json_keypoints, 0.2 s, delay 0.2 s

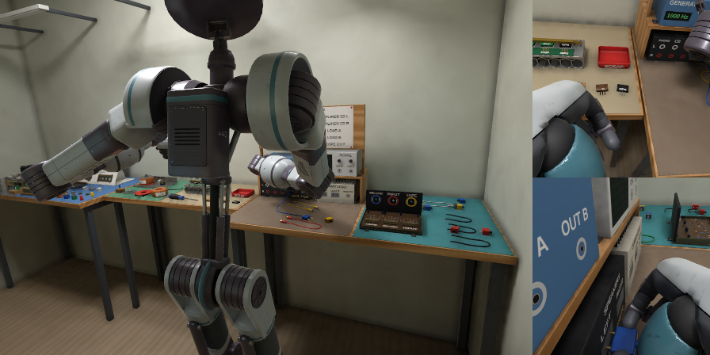R 780 81 887, 54 -5 -84, -5 -100 3, 14, tips 24 34 133, 26 81 135, 8 56 78. L 405 412 1043, -16 -57 -80, -93 -17 31, 20, tips 24 -30 133, 26 -86 135, 8 -55 93. Base. Camera -742 -476 1383, 88 41 -24, 41 -91 -6
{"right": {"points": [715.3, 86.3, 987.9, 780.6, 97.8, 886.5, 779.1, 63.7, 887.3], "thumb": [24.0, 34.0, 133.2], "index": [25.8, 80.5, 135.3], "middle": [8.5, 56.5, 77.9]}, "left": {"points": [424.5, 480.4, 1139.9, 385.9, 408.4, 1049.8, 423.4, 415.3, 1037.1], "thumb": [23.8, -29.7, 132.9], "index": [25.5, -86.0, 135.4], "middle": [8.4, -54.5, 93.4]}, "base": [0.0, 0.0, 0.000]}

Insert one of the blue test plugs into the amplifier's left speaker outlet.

{"right": {"points": [729.0, 85.9, 987.8, 793.7, 90.8, 886.4, 792.8, 70.3, 886.9], "thumb": [28.1, 62.3, 118.9], "index": [31.8, 52.5, 118.3], "middle": [8.5, 56.5, 78.0]}, "left": {"points": [425.4, 480.4, 1139.1, 386.7, 408.4, 1049.0, 424.2, 415.3, 1036.3], "thumb": [23.8, -29.4, 133.0], "index": [25.2, -86.5, 135.9], "middle": [8.4, -54.5, 93.5]}, "base": [0.2, 0.0, 0.000]}
